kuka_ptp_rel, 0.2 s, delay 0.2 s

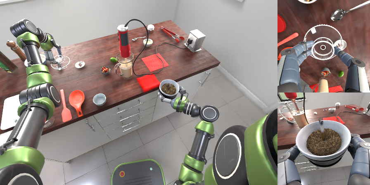R joints 32 -19 132 76 -91 34, 482 -236 107, 93 19 -30, 21 -98 0, 98, tips 0 -58 145, 12 58 146, -12 57 147. L joints 17 58 55 20 -78 151, 792 399 152, 0 0 -100, 97 -24 0, 47, tips 0 32 145, 12 -32 146, -12 -33 146. Torso joints 633. Base. Head -9 56. Camera 105 -8 696, 55 -8 -83, -15 -99 0

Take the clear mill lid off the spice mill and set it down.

R: PTP_REL {A1 0.03, A2 -0.21, A3 0.26, A4 0.02, A5 -0.02, A6 -0.04}
R: GRIP(83.3)
L: PTP_REL {A1 0.10, A2 -0.21, A3 0.53, A4 0.09, A5 -0.27, A6 0.02}
L: GRIP(32.0)
SET_base({forward 46.5, left -20.4, turn_left -3.24})
